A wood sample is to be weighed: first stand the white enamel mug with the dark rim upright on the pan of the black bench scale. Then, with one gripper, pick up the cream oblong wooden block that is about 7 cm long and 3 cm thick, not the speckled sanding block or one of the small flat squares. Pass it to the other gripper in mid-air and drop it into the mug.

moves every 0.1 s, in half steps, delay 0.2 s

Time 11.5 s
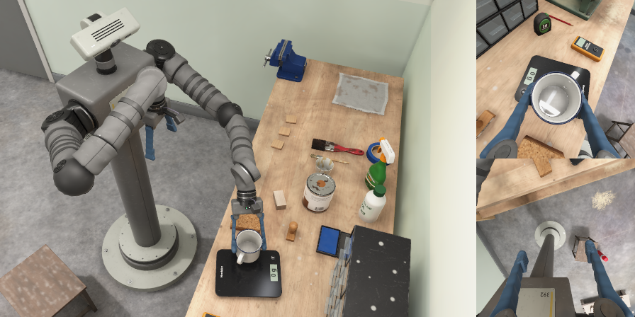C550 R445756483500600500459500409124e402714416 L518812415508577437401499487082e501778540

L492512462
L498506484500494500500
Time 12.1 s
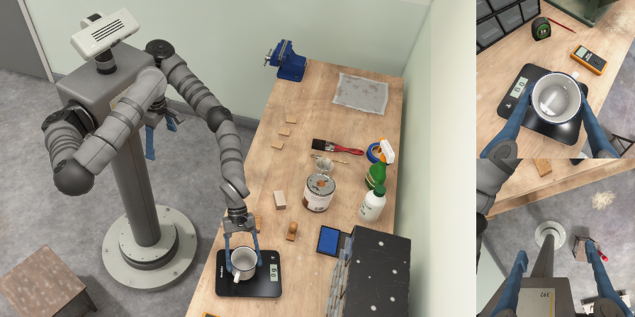C550 R445756483500600500459500409124e402714416 L515815404514577437403500478082e492771527

L500508500
L500518500
L500524500
L500524500
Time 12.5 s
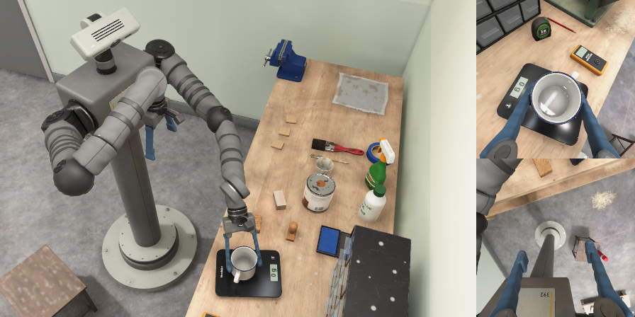C550 R445756483500600500459500409124e402714416 L515815404514577437403500478082e492771527

L500518502
L500512502500500500540
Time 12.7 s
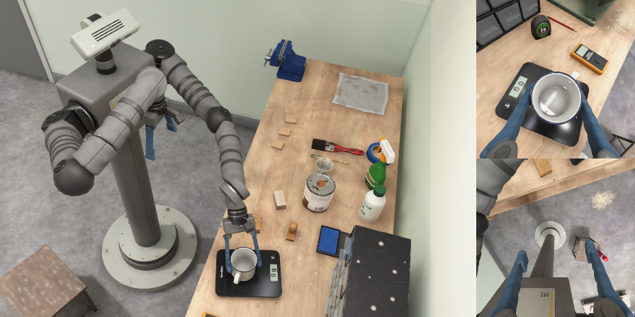C550 R445756483500600500459500409124e402714416 L515818404514577437403500478082e491772527

L500506502500500500540
L502502500500500500540
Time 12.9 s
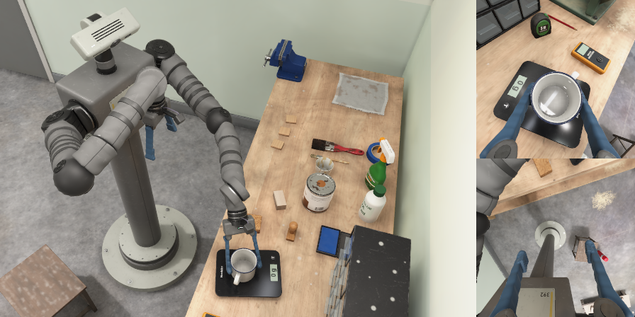C550 R445756483500600500459500409124e402714416 L515819404514577437403500478082e491772527

L500500500500500500540
L500500500500500500540
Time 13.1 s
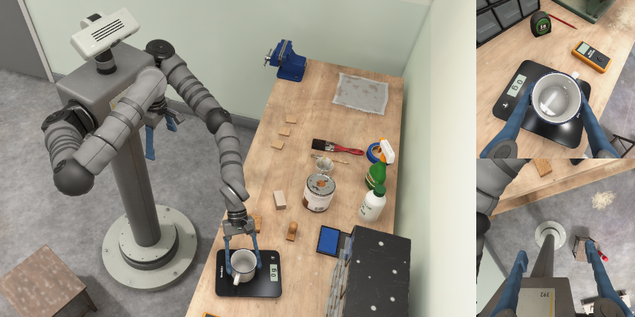C550 R445756483500600500459500409124e402714416 L515820404514577437403500478082e491773527

L500500500
L500500502
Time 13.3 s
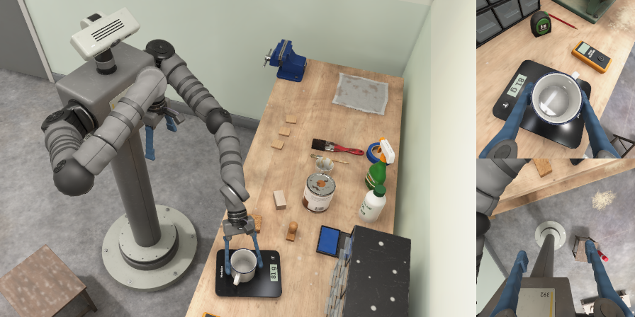C550 R445756483500600500459500409124e402714416 L515820404514577437403500478103e491773527

L499492508
L497478520
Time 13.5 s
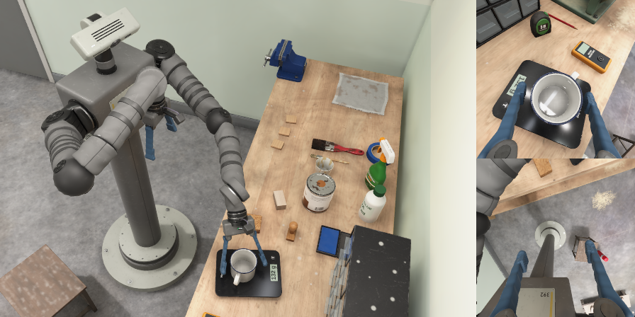C550 R445756483500600500459500409124e402714416 L515820404514577437403500478123e491773527

L492452539
L487428559
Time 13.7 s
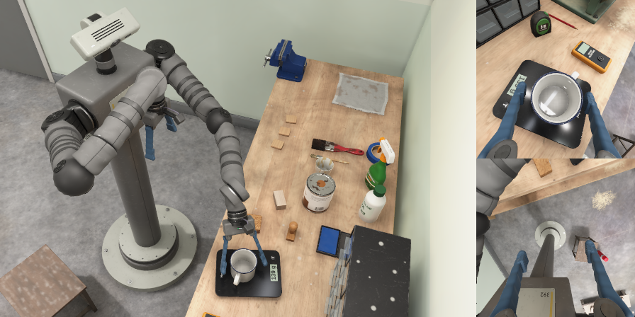C550 R445756483500600500459500409124e402714416 L515820404514577437403500478123e492773527

L484410577504500501500
L486404591510502502500
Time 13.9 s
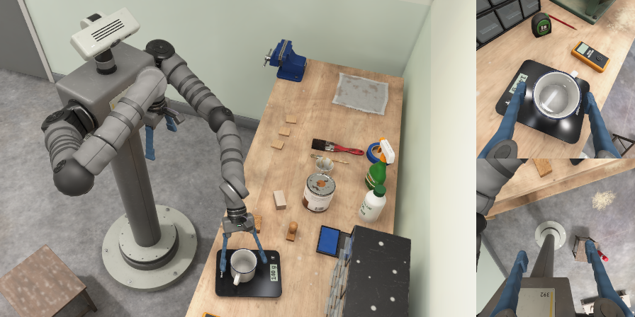C550 R445756483500600500459500409124e402714416 L515817406515577437403500478123e494773530

L502416604517502505500
L521438614525504506460
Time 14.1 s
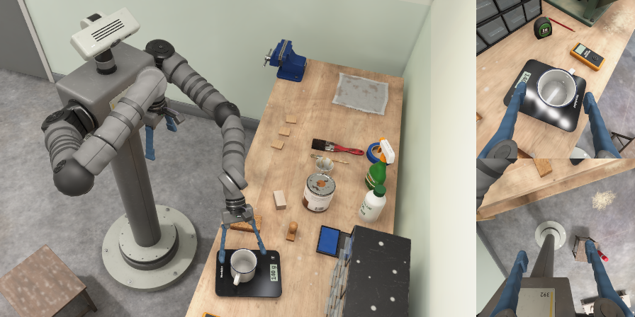C550 R445756483500600500459500409124e402714416 L514810412515577437403500477123e500771536

L546466622531504507460
L564486627533504507460
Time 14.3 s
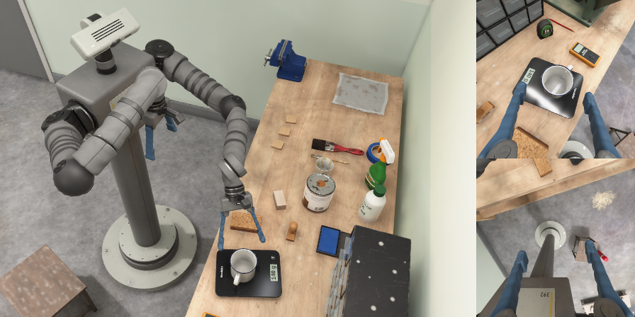C550 R445756483500600500459500409124e402714416 L513803419514578440403501478123e505766541

L575498631533504507500
L581504634533504507500e535464564
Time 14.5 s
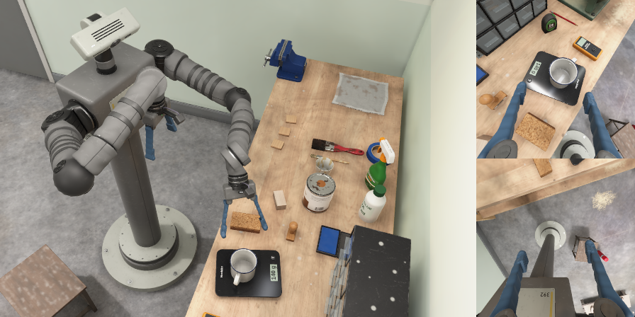C550 R445756483500600500459500409124e402714416 L516799429513583446402501479123e509762546

L583506634533504507465
L581508632533502507500
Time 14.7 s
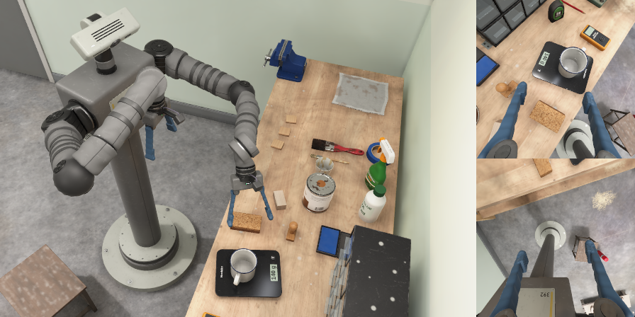C550 R445756483500600500459500409124e402714416 L521799439511587453402501480112e513758551

L581514630533502507500
L580524627533502507500
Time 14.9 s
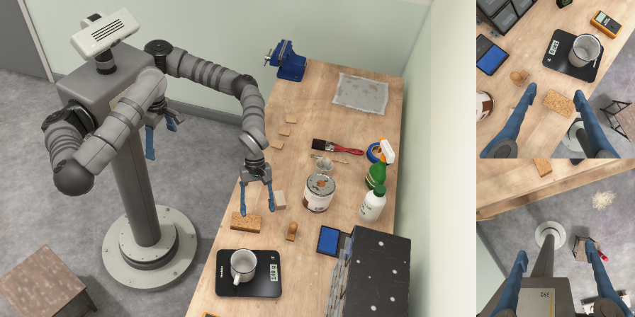C550 R445756483500600500459500409124e402714416 L528799449509591460402501481078e515755557

L573544618533504507500
L567564607533504507500
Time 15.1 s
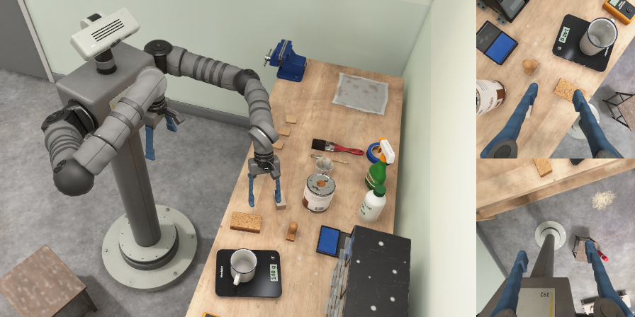C550 R445756483500600500459500409124e402714416 L536800462506595471402501482077e518751563

L555584591533504507500
L545592576534502505500
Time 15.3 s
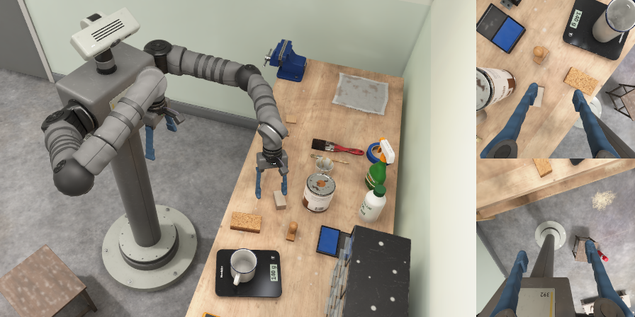C550 R445756483500600500459500409124e402714416 L540802469505597477402501482077e519751565

L532582555528502504500
L521562536522502503500
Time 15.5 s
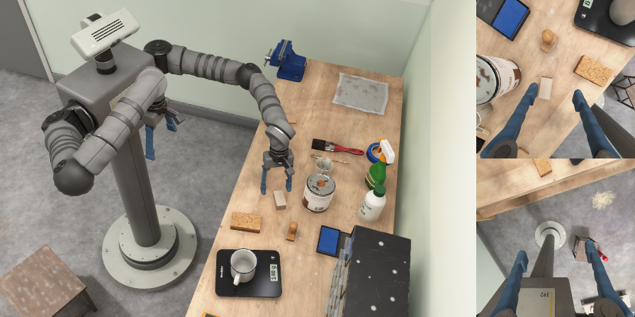C550 R445756483500600500459500409124e402714416 L545809477503599486401500484077e519751566

L511536520
hold
